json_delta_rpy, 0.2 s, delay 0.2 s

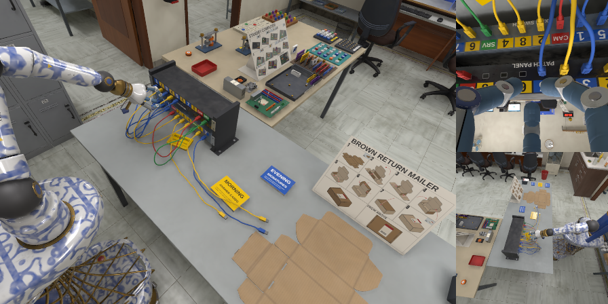R 637 189 234, 73 -12 -67, 47 79 38, 22, tips 0 -20 147, 16 9 146, -16 9 146. Base. Camera 167 -582 944, 52 38 -77, 67 -74 8

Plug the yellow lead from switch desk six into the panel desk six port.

{"arm": {"position": {"x": 0.4, "y": -55.9, "z": -2.3}, "rotation": {"roll": 0.1, "pitch": 0.5, "yaw": -5.0}}}
